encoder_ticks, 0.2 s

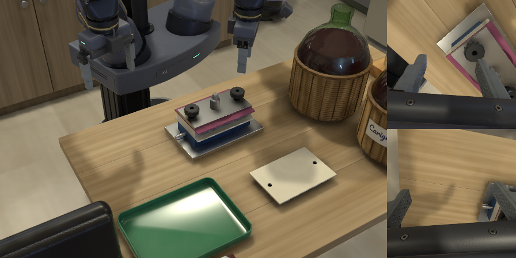R joints 17 -1 -1 100 -20 76 -15, 347 -393 194, 0 0 -100, 0 100 0, 110. L joints -28 56 26 53 -35 90 -98, 507 -99 173, -1 0 -100, 52 -86 -1, 65. Torso joints 347. Camera 1163 -922 835, -54 53 -65, 70 71 0
2246,2035,2034,3183,1825,2908,1881,110,1734,2690,2344,2653,1649,3075,930,65,347

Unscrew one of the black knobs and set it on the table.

2246,2035,2034,3183,1825,2908,1881,110,1742,2731,2390,2625,1601,3078,625,59,347
